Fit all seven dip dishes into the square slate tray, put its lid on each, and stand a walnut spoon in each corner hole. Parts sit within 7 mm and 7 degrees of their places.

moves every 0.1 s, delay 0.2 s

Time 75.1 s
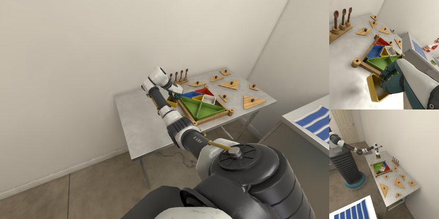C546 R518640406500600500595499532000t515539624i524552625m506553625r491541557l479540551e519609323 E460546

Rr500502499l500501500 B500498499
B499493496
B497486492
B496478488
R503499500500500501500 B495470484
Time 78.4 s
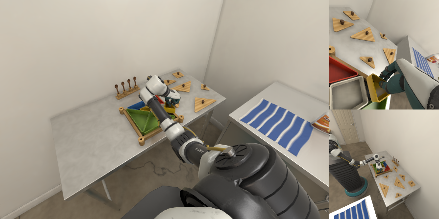C546 R513644398501600500584500554000t515539624i524552625m506553625r490543556l478542551e523619313 E460546

R500512498
R500512499
R500514499
R500515498
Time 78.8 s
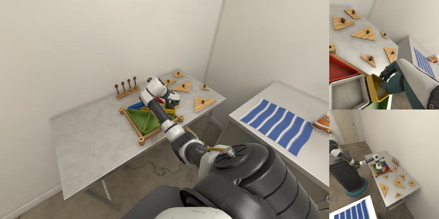C546 R513647397501600500583500555000t515539624i524552625m506553625r490543556l478542551e523619312 E460546

R500514498
R500511499
R500508499
R500505499
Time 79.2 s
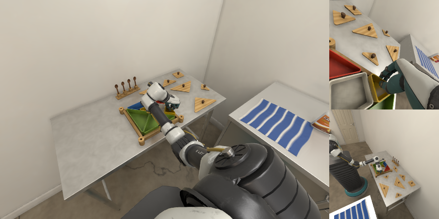C546 R513654397501600500584500555000t515539624i524552625m506553625r490543556l478542551e523620311 E460546

R499502499
hold
hold
hold
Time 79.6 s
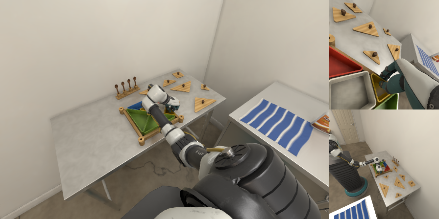C546 R513657398501600500584500555000t515539624i524552625m506553625r490543556l478542551e523621310 E460546

R500499499t502508497i499496498m500496498
R500498499t501500500i500499500m500499500
Rt500498500i500502500m500502500
R500496499t500496500i500504500m500504500
R500488499t500495500i500509500m500508500r500499502l500499501
R500477499t500499500i500504500m500503500
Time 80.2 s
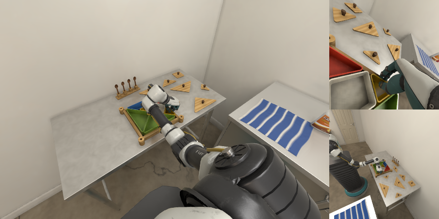C546 R513657398501600500583500555003t515537624i524554625m506554625r490543556l478542551e523621310 E460546

R504468501500499499500t500489500i500513500m500512500r500498506l501498505
R511466504500496499500t500489500i499512500m500512500r500499504l501499503
R528477511500492500500l501498504
R544490518500488500500r500500502l501498503
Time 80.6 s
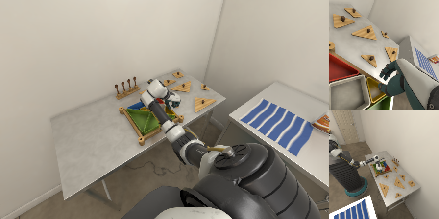C546 R514648398501600500583499556020t515529624i524564625m507564625r490541560l478540554e524620312 E460546

R554499523500486500500i500501500
R556502524500485501500r500500502l500500502
R556503524500485501500r500500502
R554503524501485500500r500500502
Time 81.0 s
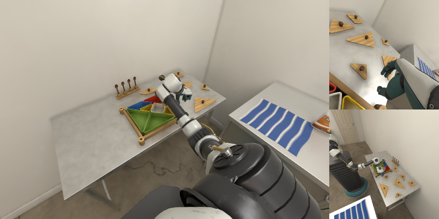C546 R532645407501600499572500570034t515523624i523571625m507571625r490541563l479538557e540617316 E460546

R554503524501485500500r500500502l500501501
R553504523501485500500
R547508520501487500500r500499501
R538513516501490501500
